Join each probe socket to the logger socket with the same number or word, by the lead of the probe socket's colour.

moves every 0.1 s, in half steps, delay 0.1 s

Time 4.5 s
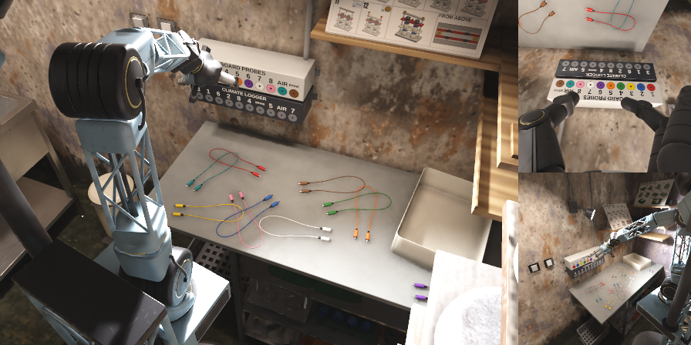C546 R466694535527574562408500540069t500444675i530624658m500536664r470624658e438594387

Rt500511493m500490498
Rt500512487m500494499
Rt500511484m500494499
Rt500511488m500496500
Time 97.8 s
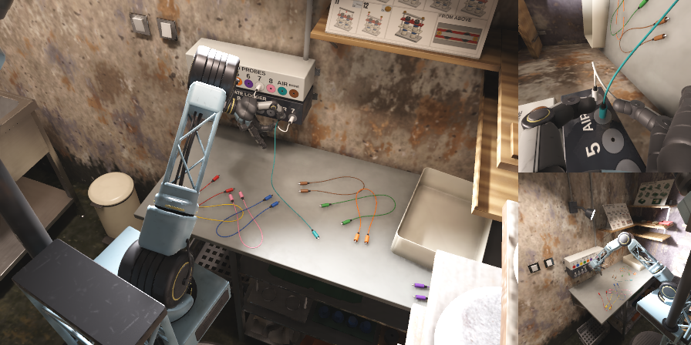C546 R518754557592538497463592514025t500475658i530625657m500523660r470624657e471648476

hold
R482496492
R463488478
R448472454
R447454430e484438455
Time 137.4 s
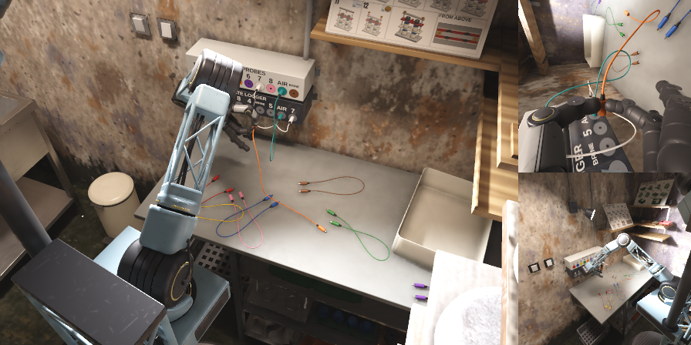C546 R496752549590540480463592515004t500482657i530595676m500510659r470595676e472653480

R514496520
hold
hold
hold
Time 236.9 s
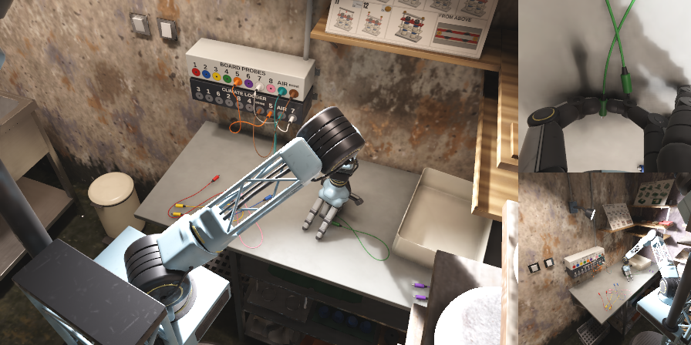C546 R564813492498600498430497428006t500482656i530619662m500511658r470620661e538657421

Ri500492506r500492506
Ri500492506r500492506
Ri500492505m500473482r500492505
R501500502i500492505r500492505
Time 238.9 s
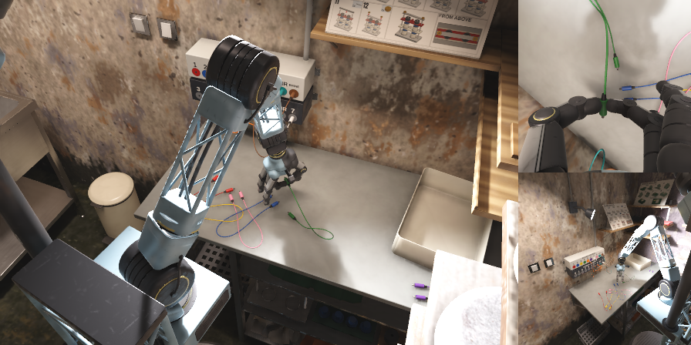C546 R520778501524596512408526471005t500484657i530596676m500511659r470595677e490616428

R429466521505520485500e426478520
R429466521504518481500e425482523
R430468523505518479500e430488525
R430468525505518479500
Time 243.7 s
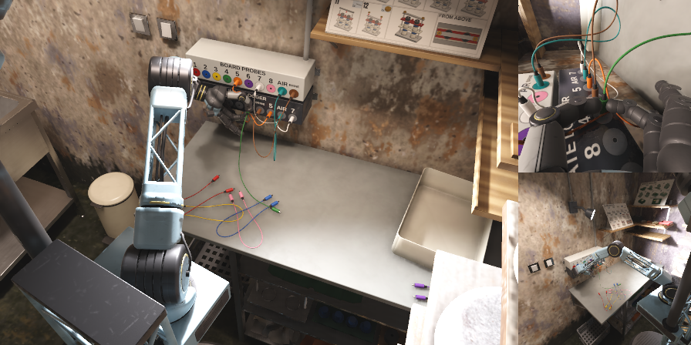C546 R489754572591539486463592514005t500484657i530594676m500512659r470595677e441659489

hold
R500498506503502501500
R503500501500502500500i500501500m500471480
Rt500512492i500508496m500479486r500505498
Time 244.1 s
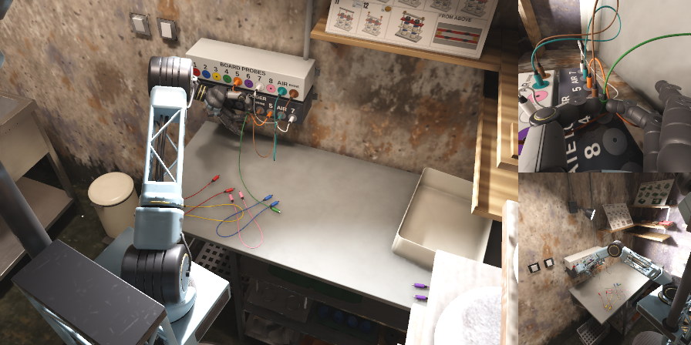C546 R489754572591539487463592513005t500484657i530594676m500512659r470595677e441659488

R501498502t500502498i500517491m500495496r500519489
R501498502t500494501i500522486m500507500r500518490
Rt500493501i500520486m500509500r500521485
R501500502t500493501i500515488m500509501r500517486
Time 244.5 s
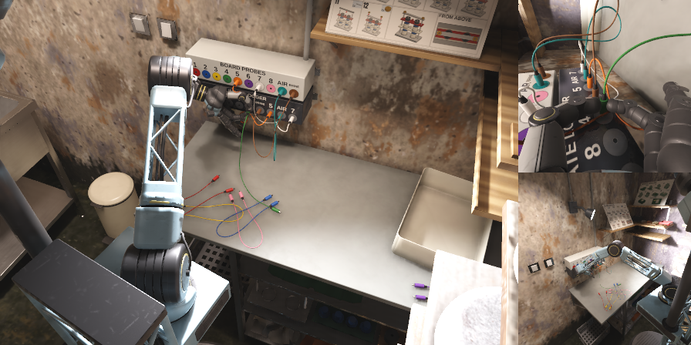C546 R489754572591539487463592513008t500482657i530609669m500513659r470608669e441659488

Rt500494501i500509493r500517486
Rt500496500m500502500r500513488
Ri500503498
Rm500499500r500505495
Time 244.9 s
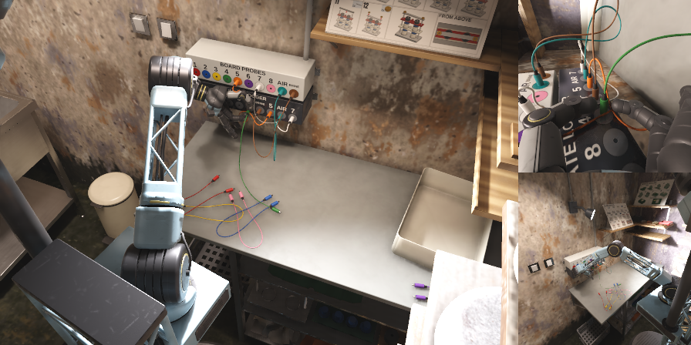C546 R490754572591539487463592513023t500476658i530624657m500522660r470627654e441659488

Rr500501499
Rt500501500r500499502
Rt500504499i500498502m500497498r500495505
R500500500500500500500t500506498i500494505m500493497r500492507
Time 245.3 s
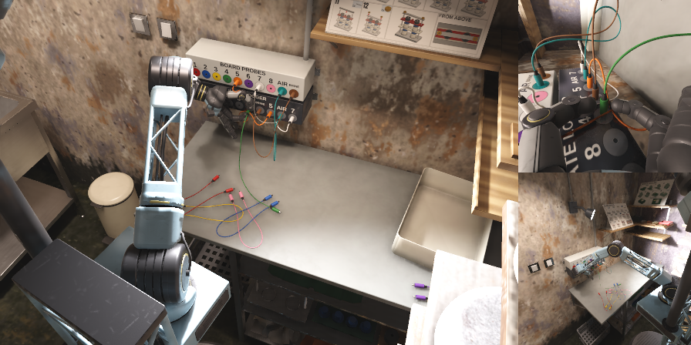C546 R489754572591539486463592514023t500475658i530625656m500521660r470630652e441659488

R500500496502496499500t500506498i500492506m500492497r500490509
R500498489506492498500i500492506r500489509
R499498486507490497500t500502500i500492506m500499500r500490507e504472483
R496500484507488497500t500499501i500492506m500504502r500495504
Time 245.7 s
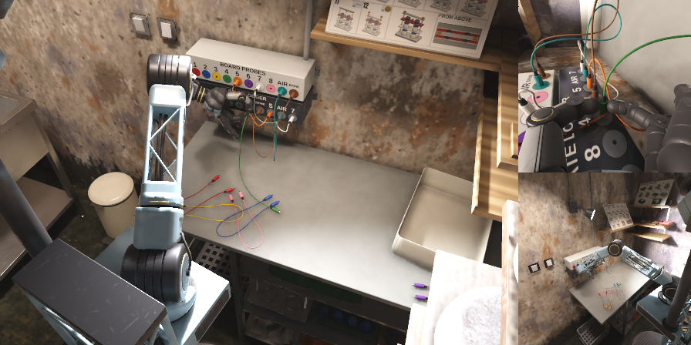C546 R489754571592538491463592514010t500481656i530617663m500514657r470614666e441657487

R499502486506488498500t500499502m500504503r500505496
R499500487504490499500i500501499r500511492
Rt500498501i500514489m500503501r500511491
Rt500497500i500514489m500503500r500509493
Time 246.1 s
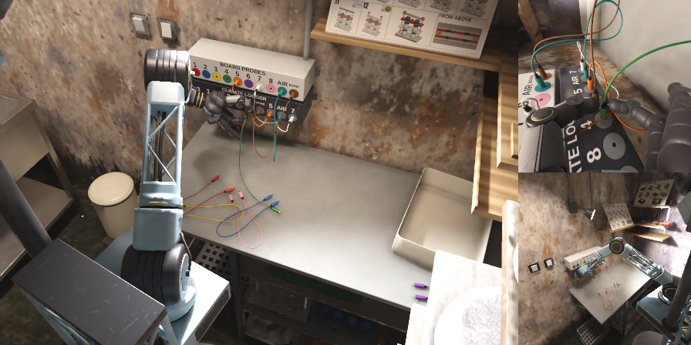C546 R489754568593537500464592515015t500480658i530612667m500518660r470614666e441651484

hold
Rt500505500m500496500r500509493
hold
hold
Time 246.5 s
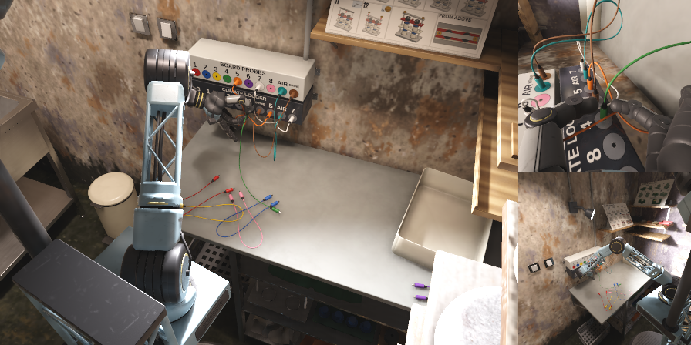C546 R489754568593537500463592515015t500480658i530624657m500518660r470621660e441651484

Rt500504500m500495500
Rt500503500m500495500
Rt500503500m500499500
Rt500502498i500499501m500495497r500501499
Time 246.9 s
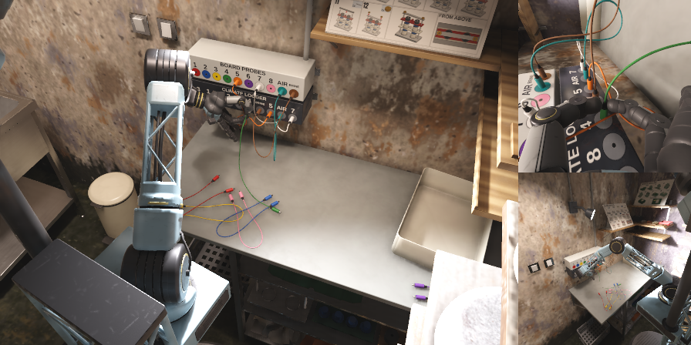C546 R489754568593537499463592514007t500484658i530624657m500514660r470623658e441651484

Rt500507495i500494505m500487492r500498502
R500500500t500512492i500493506m500479487r500494505
Rt500513492i500492506m500478486r500491508
Ri500492506m500479487r500490508
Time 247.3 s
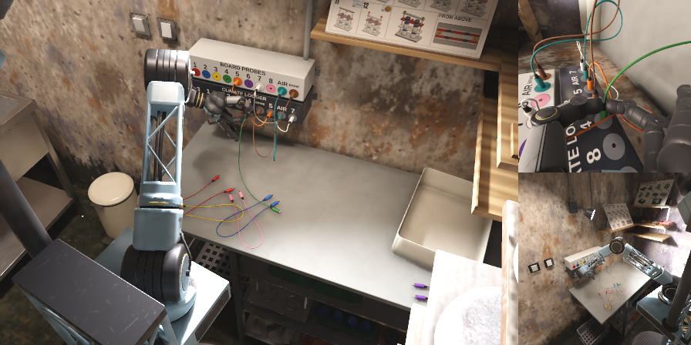C546 R489754568593537499463592514002t500486657i530619661m500511658r470619662e441651484

Rt500510495i500492506m500484491r500491506
Rt500507497i500492505m500488494r500493505
Ri500492505
Rt500508496i500492505r500494503
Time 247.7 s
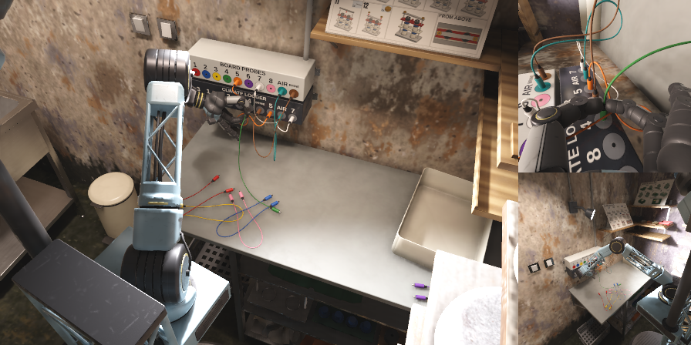C546 R489754568593537500463592515002t500486657i530610668m500511659r470609669e441651484

Rt500506496i500497502m500489494r500497502
Rt500501498i500507496m500497497r500506495
Rt500494500i500516489m500506500r500513491
Rt500492501i500517488m500510501r500512491
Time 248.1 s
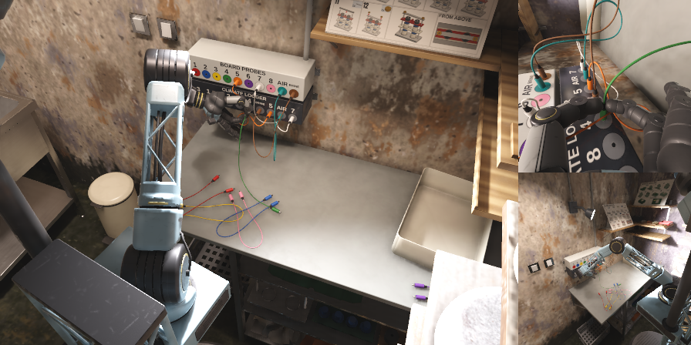C546 R489754568593537500463592515003t500485657i530609669m500511659r470609670e441651484

Rt500492502i500513490m500510502r500513490
Rt500494501m500507501r500509492
Rt500498500m500502500
hold
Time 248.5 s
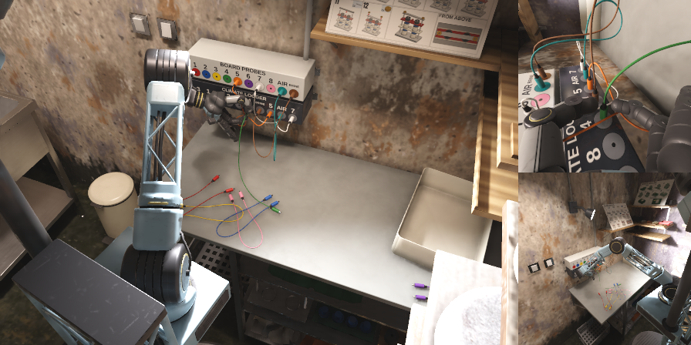C546 R489754569593537500463592514021t500477658i530624658m500521660r470623659e441651484

R501500497
R503502497r500503497
R505502496t500505500m500497500r500505495
R504500499t500506500m500495500
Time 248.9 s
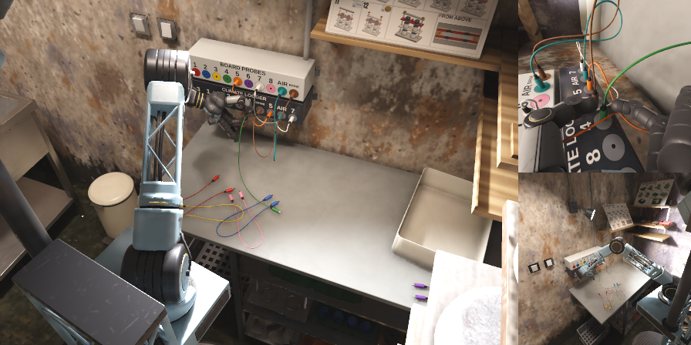C546 R489754568593537499463592514020t500477657i530624658m500521660r470619662e441651484

Rt500505500
Rt500503500m500495500
Rt500503500m500495500
Rm500495500
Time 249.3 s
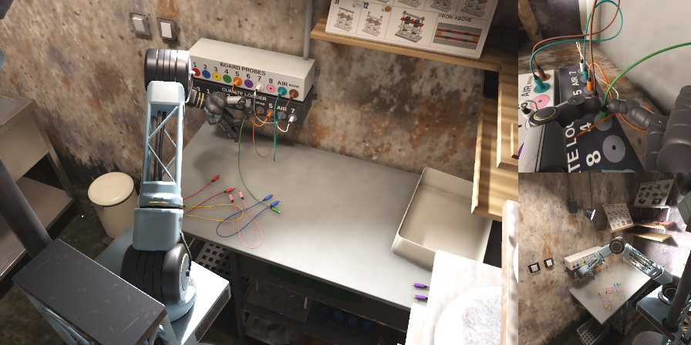C546 R489754568593537499463592514010t500482658i530624658m500516660r470619662e441651484

Rt500503500m500495500
Rt500504500m500499500
Rt500504497i500499501m500492495r500504497
Rt500508495i500495505m500485491r500499500
Rt500508495i500490508r500495504
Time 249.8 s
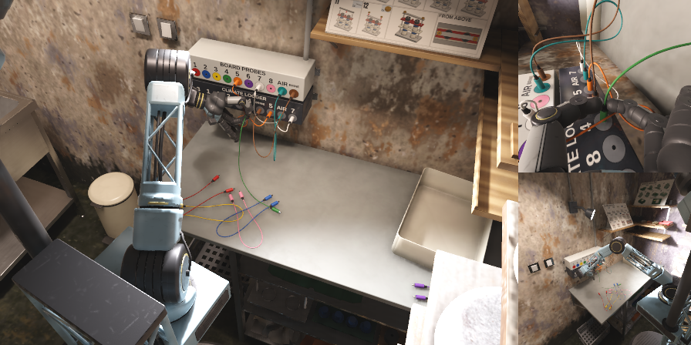C546 R489754568593537499463592514004t500485658i530624658m500513660r470619662e441651484

Rr500492506
Ri500492506r500492506
Ri500492505r500492506
Ri500492505r500492505
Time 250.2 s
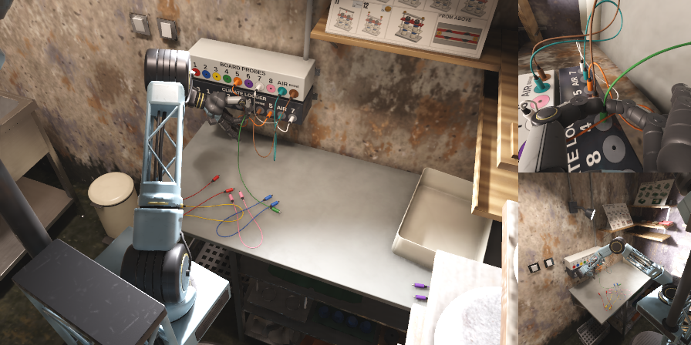C546 R489754568593537499463592515001t500486657i530614665m500510659r470613666e441651484

R496498501i500492505r500493505
R490496508i500492505r500496502
R487496511i500492505r500496502
R494498513t500509495i500494503m500484491r500501499
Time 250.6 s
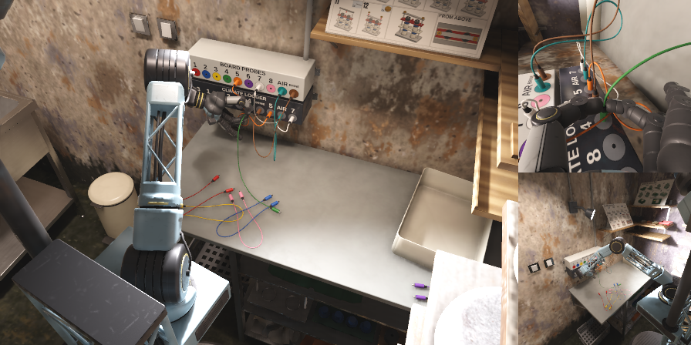C546 R489754568593537499463592515001t500486657i530605671m500510659r470607671e440651484

R502500512t500511494m500482489
R505500513t500513493i500498501m500479487
R506500515t500514492i500497501m500477485
R507502517t500515491i500497501m500475483
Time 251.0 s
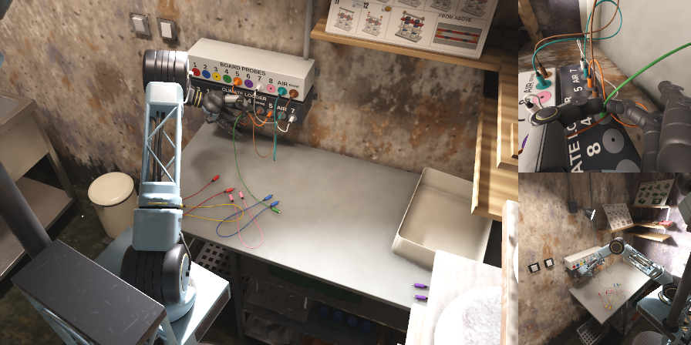C546 R487753569593537500464592514000t500487656i530599675m500510658r470602674e440652484

R510502520t500516490m500474482
R512502521t500516491i500498501m500474483
R512502521t500515492
R516502524
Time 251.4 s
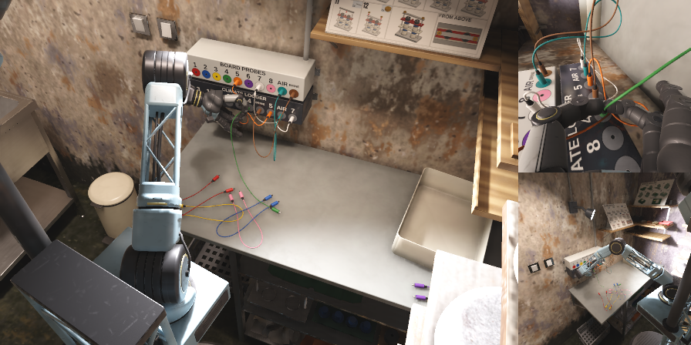C546 R487753570593537500463592514000t500488654i530596676m500509657r470603673e440652485

R516502526
hold
hold
R517502528
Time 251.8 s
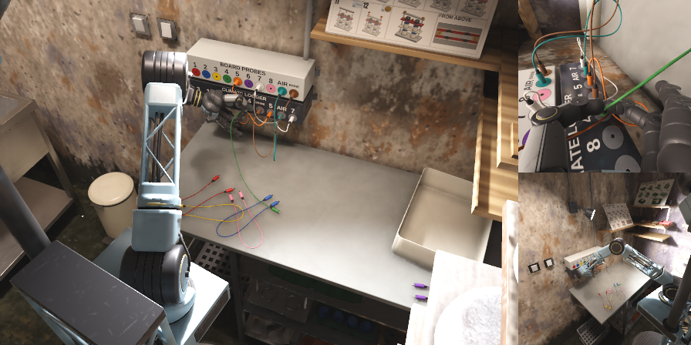C546 R487753570593537501463592514000t500488654i530595676m500509656r470603673e439652485

R519502531
hold
hold
R510502515500502500500
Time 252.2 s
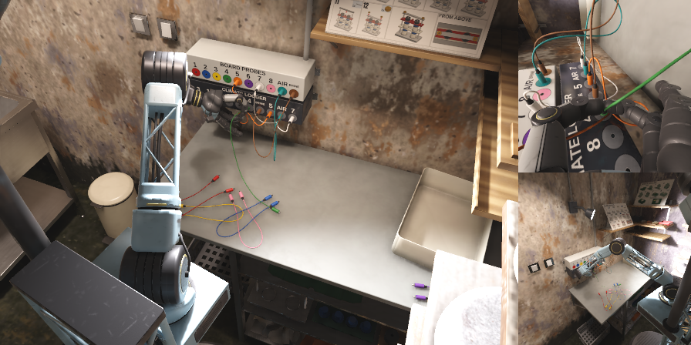C546 R487753571593537501463592514000t500488654i530595677m500509656r470603673e439652485

R501500504m500475485r500506496
R501500502500502500500t500509496i500508496m500483491r500510494
Rt500497501i500517491m500501499r500517488
R504500505t500488504i500528482m500513503r500513490
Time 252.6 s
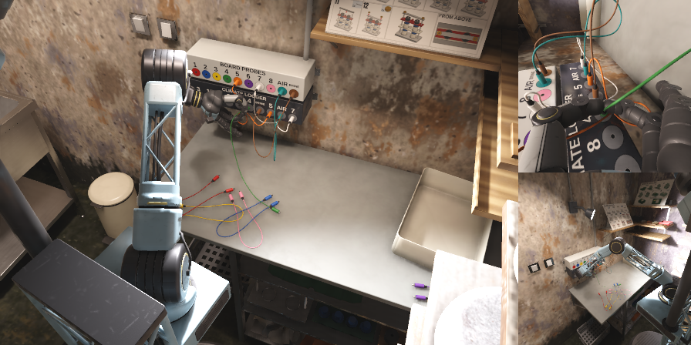C546 R487753570593537502463592515000t500488655i530598675m500508657r470607671e439651484

Rt500486504m500515503r500514488
Rt500486504i500512490m500516504r500508493
Rt500490502i500506495m500510502r500507494
Rt500493501m500503501
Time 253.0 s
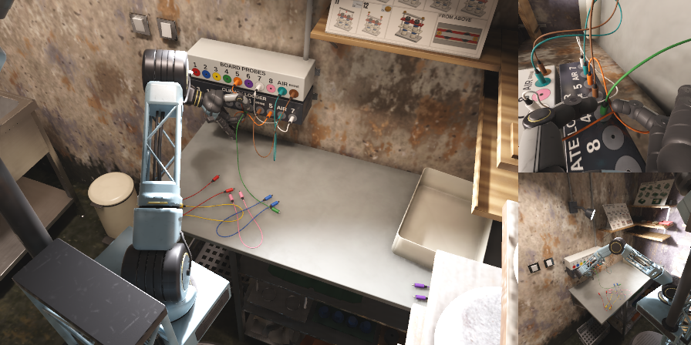C546 R487753571593537501463592515025t500475659i530622660m500523660r470623659e439651484

Rt500496500m500499500
Rm500497500
Rt500500499
Rt500504499m500498499
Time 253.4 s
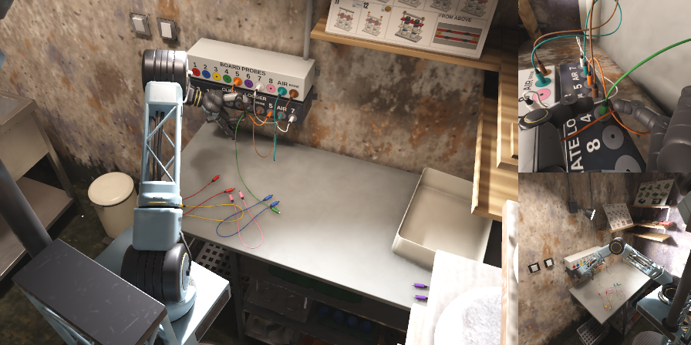C546 R487753571593537501463592515029t500471658i530625657m500523660r470624657e439651484

Rt500507498i500497503m500495497r500495504
Rt500510497i500493506m500491495r500493506
R501502497t500512495i500492507m500486492r500493506
R502508495498502501500t500513494i500492506m500482491r500492506
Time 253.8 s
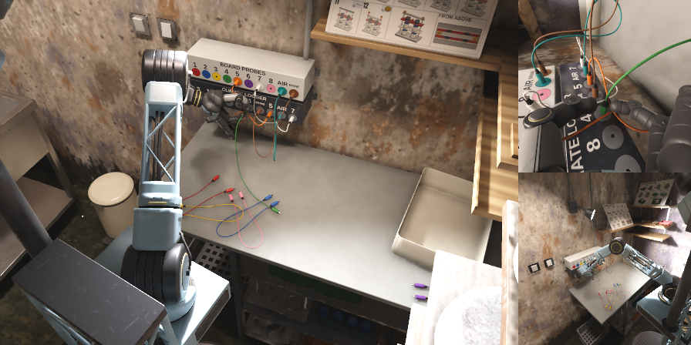C546 R487753571593537501463592515016t500478656i530621660m500517657r470620661e439651484

R502508495t500515493i500492506m500480489r500492506
Rt500516492i500492506m500480489r500492506
Rt500517492i500492505m500479488r500492505
Rt500519490i500492505m500478487r500492505
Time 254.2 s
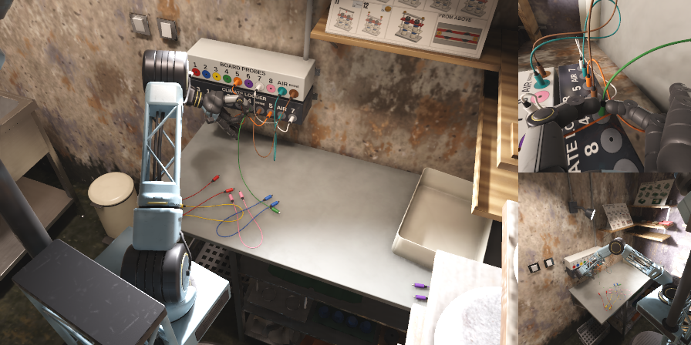C546 R487754570593537500463592514007t500482657i530612667m500512656r470611668e439652484

Rt500519489m500477486r500492505
Rt500520488i500493504m500476485r500492505
Rt500520488i500494503r500493504
Rt500517489i500498501m500478487r500498501
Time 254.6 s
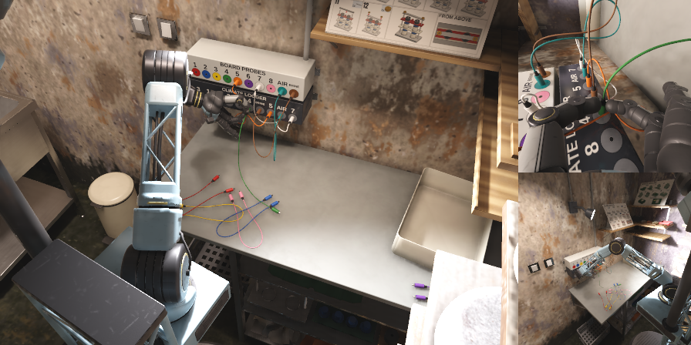C546 R487754570593537500463592515006t500482658i530603672m500512658r470602674e439652484

Rt500508495i500511493m500491495r500511493
Rt500498499i500516490m500504501r500516490
Rt500495499i500516489m500509502r500521485
Rt500493500i500514489m500510502r500515489
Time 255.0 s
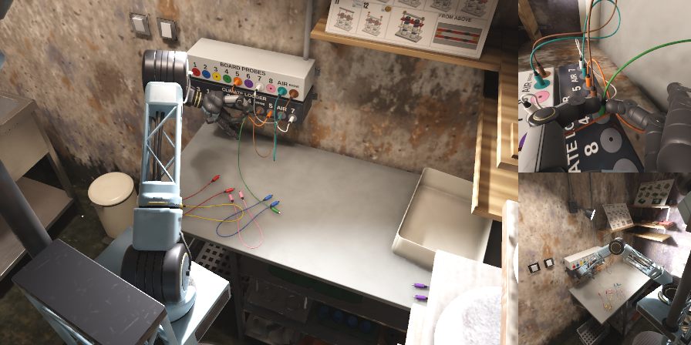C546 R487754570593537500463592514007t500482658i530613667m500513658r470611668e439652484

Ri500510492m500507502r500511491
Rt500497501
hold
R502500499t500501500m500499500r500502498
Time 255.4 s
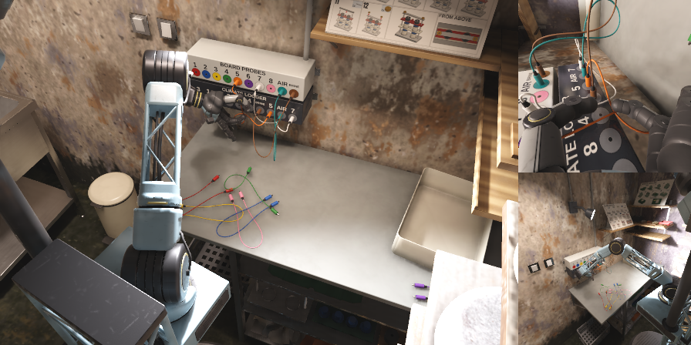C546 R487755570593537500463592514021t500476658i530625657m500521660r470623659e439652484

R503502497t500503500r500502498
R505502496t500506500m500496500
Rm500495500
Rm500495500
